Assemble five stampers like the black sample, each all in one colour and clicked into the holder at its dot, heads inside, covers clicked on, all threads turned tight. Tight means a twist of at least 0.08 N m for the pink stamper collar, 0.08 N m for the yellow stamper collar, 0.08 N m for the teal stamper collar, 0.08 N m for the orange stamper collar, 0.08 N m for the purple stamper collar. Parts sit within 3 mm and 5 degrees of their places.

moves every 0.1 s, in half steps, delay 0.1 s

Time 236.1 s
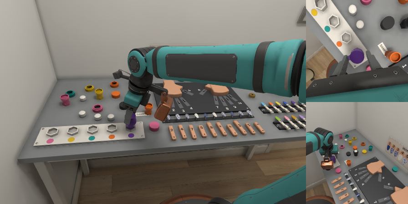C536 R483612381478597506527500596054

R543442563498434485500
R553460580500416481500
R560480587503406479500
R562502591505402478500
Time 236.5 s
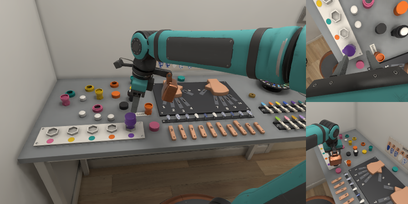C536 R489603390485599499494500600054

R559524586508404479500
R552546578509412480500
R540558560509430485500
R526560538507452488500
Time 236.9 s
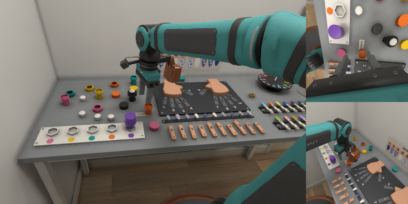C536 R498607403496600498447500585054

R515548519
R507530507503488498500
hold
hold
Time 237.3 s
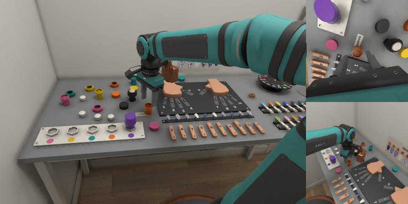C536 R500614407500600500434500575054

hold
hold
R501510497
R501522497
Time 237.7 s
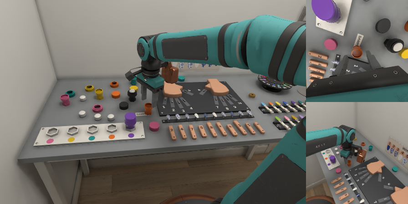C536 R500615407500600500434499575054

R501532497
R502536499
R502530499
R502522499
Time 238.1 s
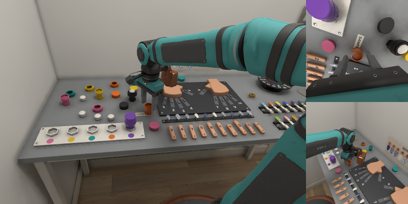C536 R500620407500600500434500575054

hold
hold
hold
R501500497500500500460
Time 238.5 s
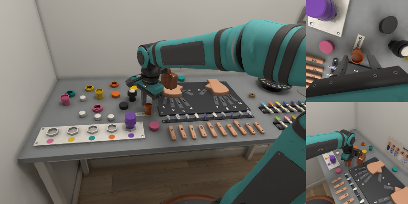C536 R500622407500600500434500575054

R501500497500500500460
R501498497500500500460
R501498497500500500490
R500498500500500500490
R500498500500500500490
hold
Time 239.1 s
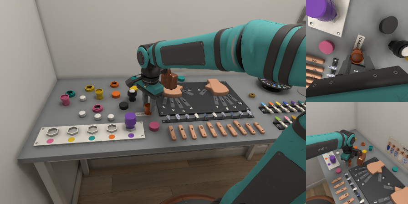C536 R500622407500600500434500575034

hold
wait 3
R501476497
R498450494500498500500
R488412484500492500500
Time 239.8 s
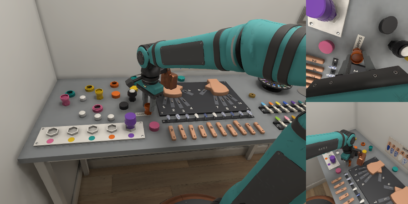C536 R500621407500600500434500575034

R473388472500486500500
R448380452500480500500
R425386434500476500500
R403416415500472500500
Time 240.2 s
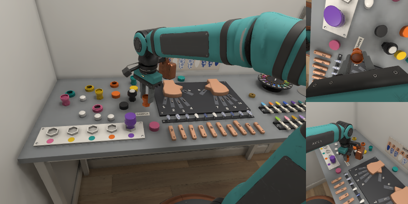C536 R495605403500600501429500570034

R388450403498470501500
R382494397498470501500
R384530401498470501500
R402564413498474501500
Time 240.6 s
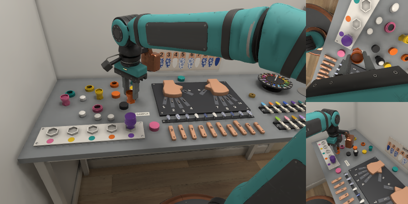C536 R481597390500600501420500560034

R424584432498480501500
R453584456498486501500
R475572476
R490548488
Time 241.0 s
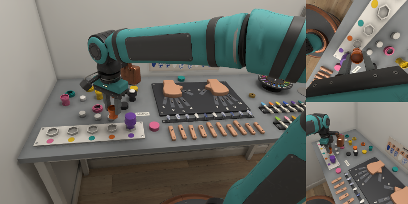C536 R468607379501600500413500550034

R498526494501498502500
hold
hold
hold
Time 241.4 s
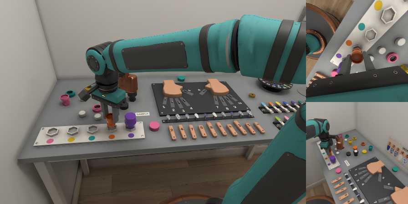C536 R466614378500600500412500548034

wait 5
R502506499500498500500
R502514499500496500500
R502520499
R502522499500496500500
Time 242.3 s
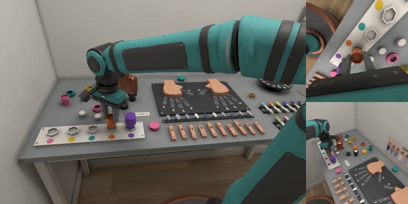C536 R466615378500600500412500547034

R502522499
R502522499
R502524499
R502526499
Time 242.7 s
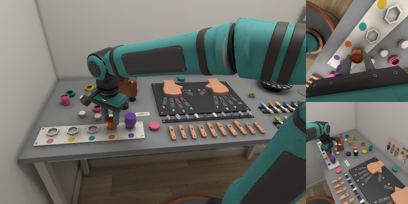C536 R466618378500600500411500546034

R502532499
R502534499
R502528499
hold
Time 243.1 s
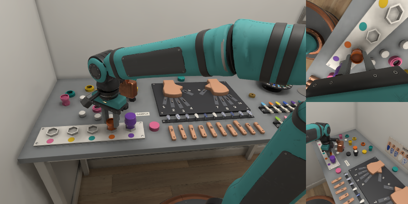C536 R466620378499600500411499546034

hold
hold
R502518499
R502508499
R502500499
R502494499
hold
R502492499
hold
hold
R503492498500500500511
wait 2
